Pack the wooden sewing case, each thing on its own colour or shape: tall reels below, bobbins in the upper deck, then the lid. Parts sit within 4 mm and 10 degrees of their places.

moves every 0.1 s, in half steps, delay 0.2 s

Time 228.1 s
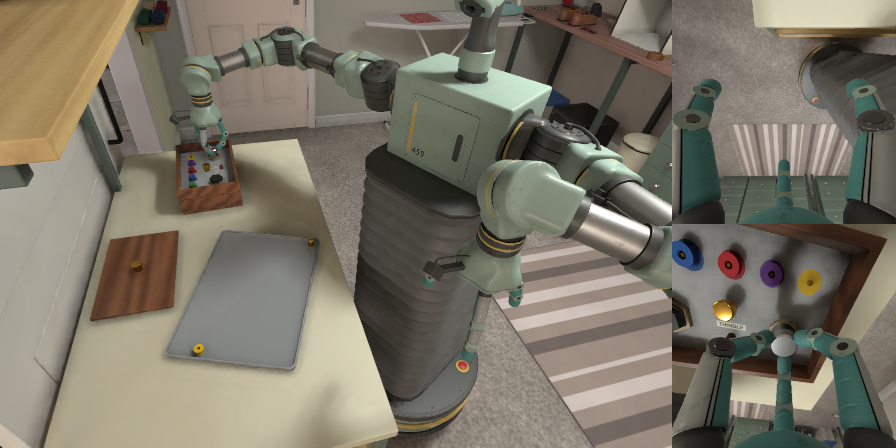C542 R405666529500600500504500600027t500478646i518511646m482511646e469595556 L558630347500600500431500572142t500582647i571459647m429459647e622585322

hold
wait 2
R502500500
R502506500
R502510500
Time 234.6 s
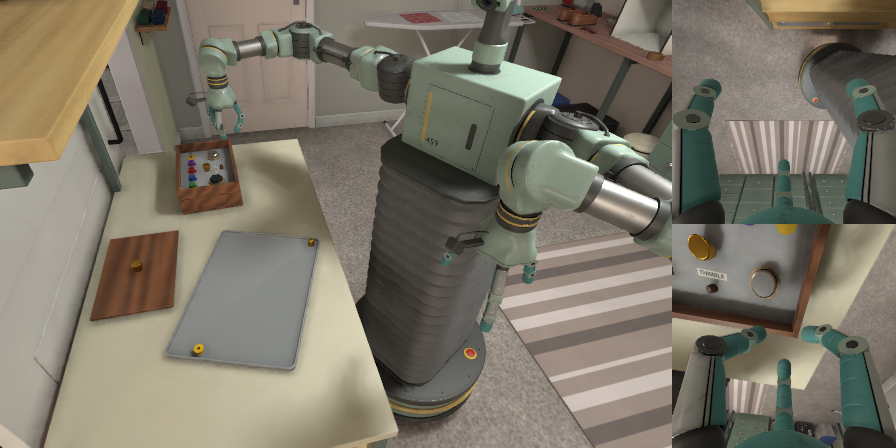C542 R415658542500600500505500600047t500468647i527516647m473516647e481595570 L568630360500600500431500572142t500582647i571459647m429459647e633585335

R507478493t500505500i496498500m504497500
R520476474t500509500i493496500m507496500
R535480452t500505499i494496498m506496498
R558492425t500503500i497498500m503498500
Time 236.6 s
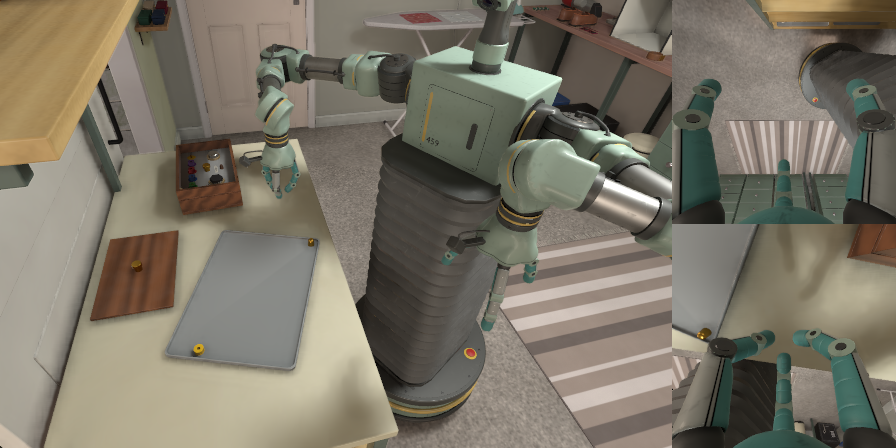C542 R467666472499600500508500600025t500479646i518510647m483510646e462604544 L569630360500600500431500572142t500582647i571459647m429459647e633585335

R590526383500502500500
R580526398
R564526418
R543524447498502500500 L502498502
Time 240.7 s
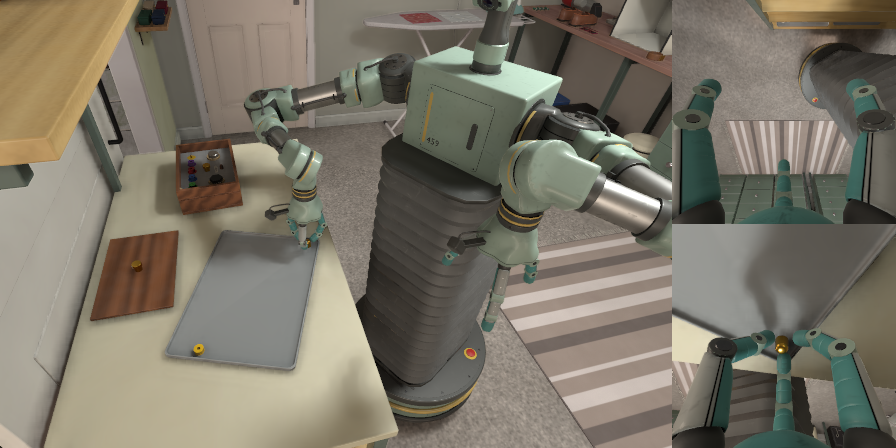C542 R484683442500600500510500600025t500479646i518510647m482510646e455621506 L569630360500600500431500572142t500582647i571459647m429459647e633585335

hold
R502502502
hold
hold
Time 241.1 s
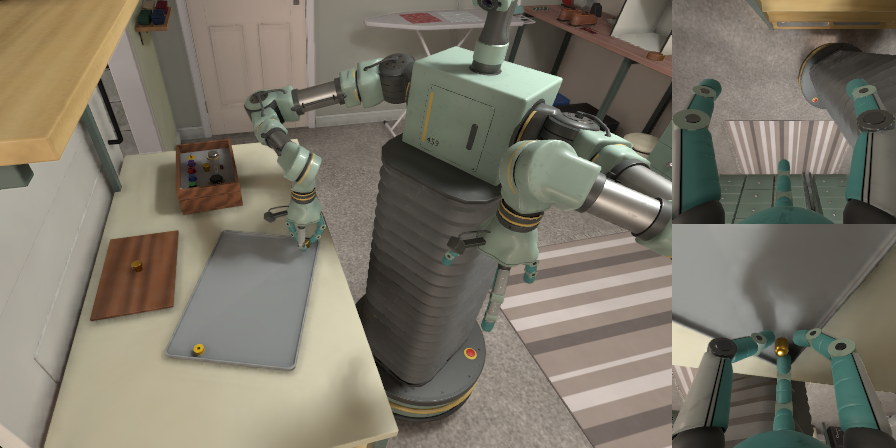C542 R484685441500600500510500600025t500479646i518510647m482510646e456622506 L569630360500600500431500572142t500582647i571459647m429459647e633585335

hold
Rt500504500i496498500m503498500
Rt500505500i496497500m504498500
Rt500505500i495497500m504498500
Rt500505500i495497500m504498500
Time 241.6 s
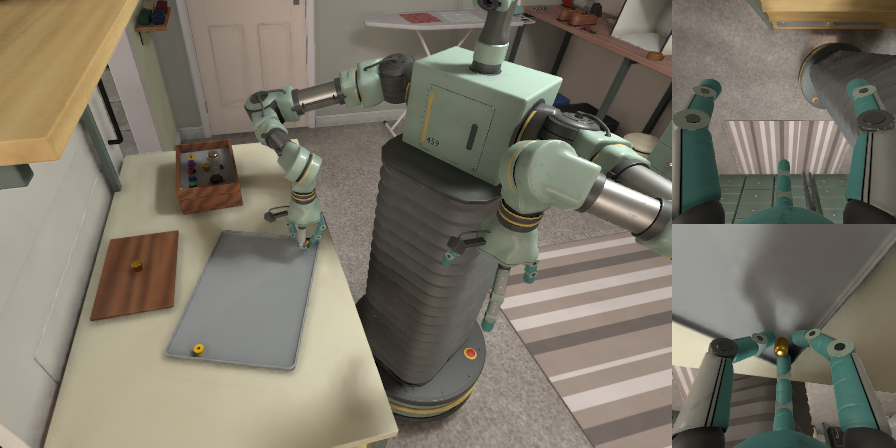C542 R484685442500600500510500600022t500481647i516509647m484509646e456622506 L569630360500600500431500572142t500582647i571459647m429459647e633585335

Rt500499500i495497500m499500500
Rt500499500i495497500m499500500
Ri495497500
Rt500505498i496498497m505497498
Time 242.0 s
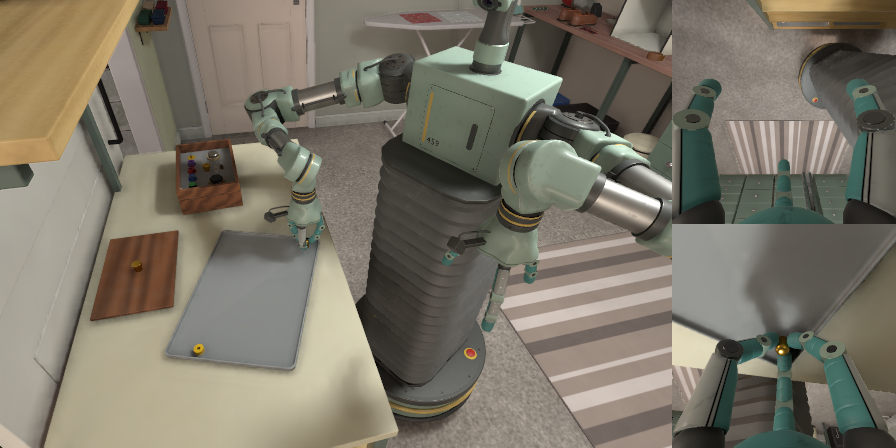C542 R484685442500600500510500600015t500484647i511506647m485509647e456622506 L569630360500600500431500572142t500582647i571459647m429459647e633585335

Rt500508497i493496495m510494496
Rt500508497i493496495
R502496502t500508497i491495495m510494495
R502484502
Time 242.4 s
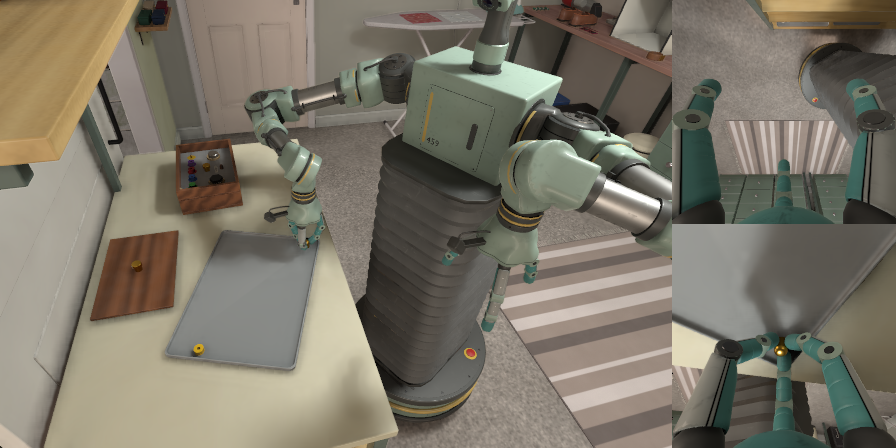C542 R484685442500600500510500600012t500485647i509505646m486508647e456622506 L569630360500600500431500572142t500582647i571459647m429459647e633585335

R500468502i492495495
R497444506500502500500
R490422511500506500500
R481412522500512500500
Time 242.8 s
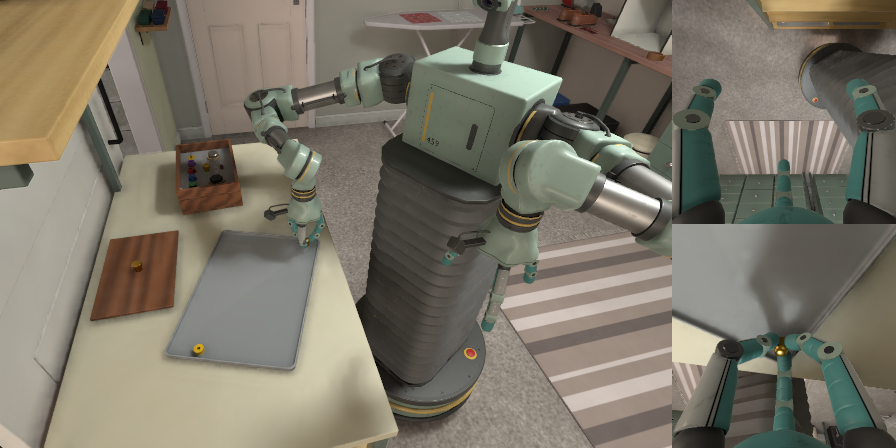C542 R484682442500600500510500600011t500485647i508505646m486509647e455621506 L569630360500600500431500572142t500582647i571459647m429459647e633585335

R469414534500520500500
R455426552500528500500
R441440567500534500500t500508496i492497495m510493494
R429456579500540500500
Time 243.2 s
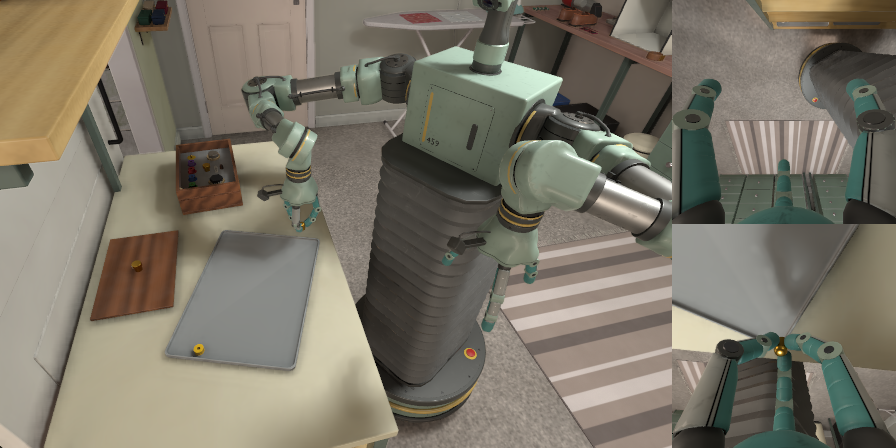C542 R480670445499600500517500599011t500485647i508504646m486509647e454613509 L569630360500600500431500572142t500582647i571459647m429459647e633585335

R422470586500546498500
R422482588500550498500
R422488586500550500500
R424490583500550500500
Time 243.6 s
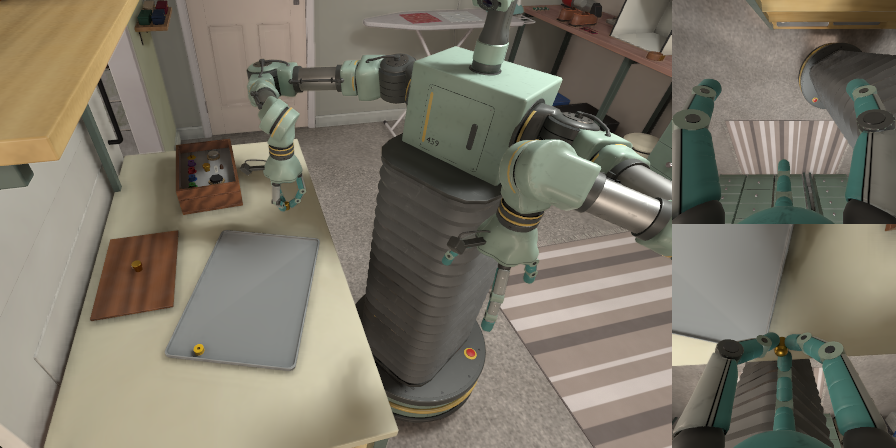C542 R469663457500600500538500592011t500485646i509505646m487509646e455608524 L569630360500600500431500572142t500582647i571459647m429459647e633585335

R427492579502550502500
R429492579502552502500
R431492578502552502500i493497496m510492494
R431492578500550500500
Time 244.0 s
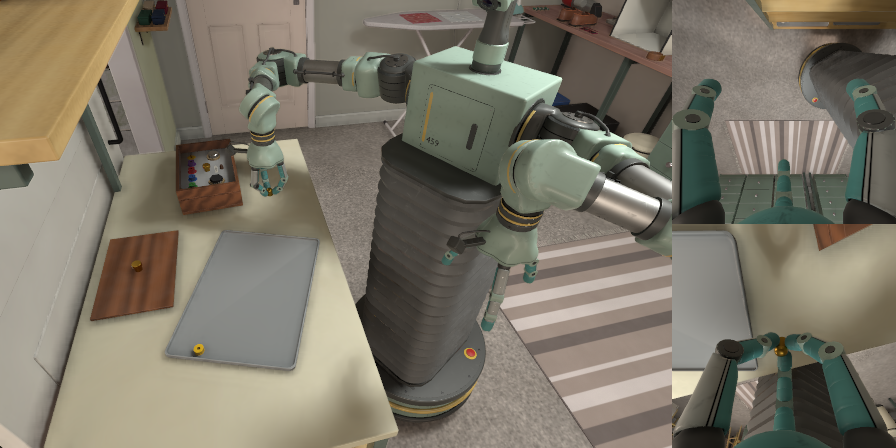C542 R457662470500600500562500578011t500485646i509505646m487509646e460605539 L569630360500600500431500572142t500582647i571459647m429459647e633585335

R429492577500550500500
R429492577500550500500
R429492579500552502500
R427492581500552502500
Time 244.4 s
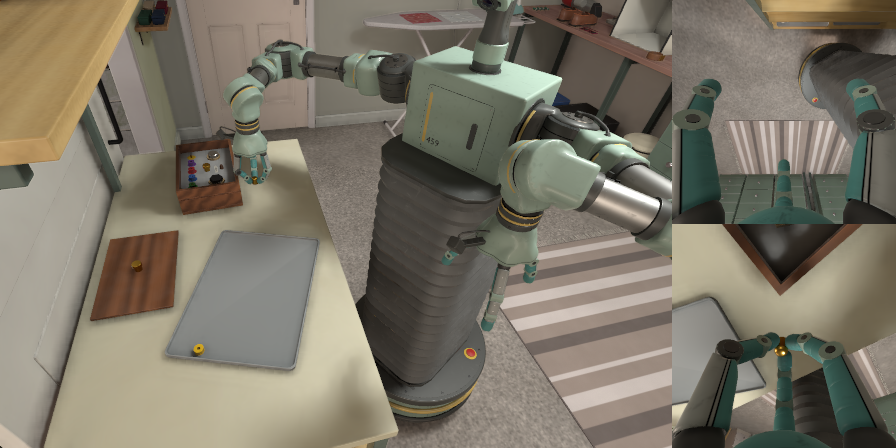C542 R445661482500600500582500558011t500485646i509505646m487509646e464602549 L569630360500600500431500572142t500582647i571459647m429459647e633585335

R422490586500552502500
R417492592500550500500
R413494595500550500500
R413502595500544500500
